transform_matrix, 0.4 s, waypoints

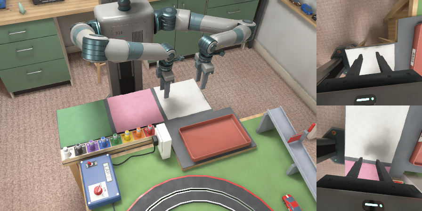R 424 96 85, -1 0 -100, 100 0 -1, 52. L 425 305 83, -1 0 -100, 100 0 -1, 51. Camera 1376 -290 1130, -62 23 -75, 33 94 1
right matrix: 0.004 1.000 -0.006 0.424 1.000 -0.005 -0.005 0.096 -0.005 -0.006 -1.000 0.085; gripper: 0.052
left matrix: -0.005 1.000 -0.014 0.425 1.000 0.005 -0.003 0.305 -0.003 -0.014 -1.000 0.083; gripper: 0.051

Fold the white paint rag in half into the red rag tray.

right matrix: 0.002 1.000 -0.004 0.424 1.000 -0.002 -0.003 0.093 -0.003 -0.004 -1.000 0.015
left matrix: 0.000 1.000 -0.011 0.427 1.000 0.000 -0.004 0.304 -0.004 -0.011 -1.000 0.013
